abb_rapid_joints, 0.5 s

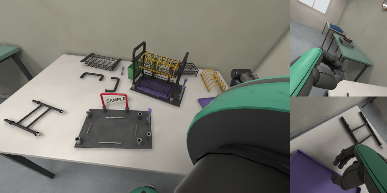R joints -29 61 44 59 58 -106 160, 119 -730 37, 18 -10 -98, -86 47 -21, 20, tips 15 30 124, 24 64 125, 6 64 125, -10 40 66, -22 39 60. L joints 4 -4 18 140 10 -59 58, 505 298 306, 82 -43 -37, -52 -83 -19, 0, tips 16 -45 121, 24 -54 125, 6 -52 124, -9 -40 58, -21 -37 54. Torso joints 259. Base. Head -40 40. Camera 112 -55 555, 51 -49 -70, -64 -77 7
T_ROB_R: MoveAbsJ [-28.8,60.5,44.5,59.2,58.0,-106.0,159.8], vmax, fine, tool0;
T_ROB_R: g_MoveTo 19.6;
T_ROB_R: Set_thumb [14.7,29.5,124.1];
T_ROB_R: Set_index [24.1,64.0,124.9];
T_ROB_R: Set_middle [6.2,64.4,125.1];
T_ROB_R: Set_ring [-9.8,40.5,65.8];
T_ROB_R: Set_little [-21.7,38.9,59.7];
T_ROB_L: MoveAbsJ [4.1,-3.9,18.5,140.3,10.2,-58.6,57.5], vmax, fine, tool0;
T_ROB_L: g_MoveTo 0.0;
T_ROB_L: Set_thumb [15.8,-44.8,121.1];
T_ROB_L: Set_index [23.5,-54.3,125.3];
T_ROB_L: Set_middle [5.6,-52.0,123.5];
T_ROB_L: Set_ring [-9.4,-40.5,58.1];
T_ROB_L: Set_little [-20.8,-37.4,53.9];
Set_torso [259.0];
Set_base [0.0,0.0,0.0];
Set_head [-40.1,40.1];

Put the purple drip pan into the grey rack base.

T_ROB_R: MoveAbsJ [-25.7,60.3,40.3,56.2,57.7,-103.2,159.2], vmax, fine, tool0;
T_ROB_R: g_MoveTo 19.8;
T_ROB_R: Set_thumb [14.6,29.3,124.2];
T_ROB_R: Set_index [24.2,64.0,124.9];
T_ROB_R: Set_middle [6.2,64.5,125.1];
T_ROB_R: Set_little [-21.5,38.9,59.8];
T_ROB_L: MoveAbsJ [4.2,-3.9,18.4,140.3,10.2,-58.6,57.5], vmax, fine, tool0;
T_ROB_L: Set_thumb [16.1,-47.9,119.9];
T_ROB_L: Set_index [23.3,-53.0,124.8];
T_ROB_L: Set_middle [5.5,-50.3,122.8];
T_ROB_L: Set_ring [-9.6,-40.6,57.8];
T_ROB_L: Set_little [-20.3,-37.3,54.0];
Set_base [0.1,0.0,0.0];
